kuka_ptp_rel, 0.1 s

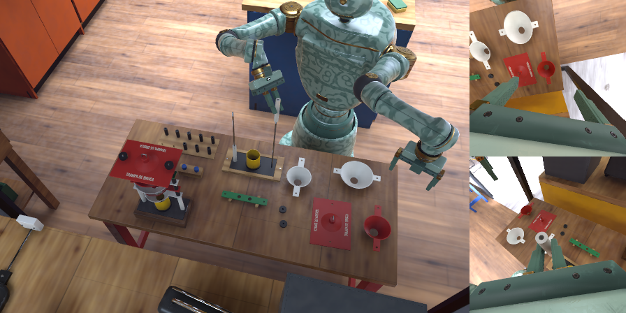R joints 101 26 -60 93 -113 86 -27, 567 9 383, 26 68 -68, 93 -36 0, 15. L joints 121 -6 83 72 -57 -132 -20, 523 483 348, 0 0 -100, 0 100 0, 110. Torso joints 236. Base. Camera 1328 453 1365, -43 -37 -82, -61 79 -3

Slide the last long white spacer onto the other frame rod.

R: PTP_REL {A1 -0.82, A2 0.25, A3 -0.15, A4 0.63, A5 -0.32, A6 -0.59, A7 0.27}
R: GRIP(9.3)
L: PTP_REL {A1 -0.01, A2 0.01, A3 0.02, A4 -0.06, A5 0.00, A6 0.01, A7 0.05}
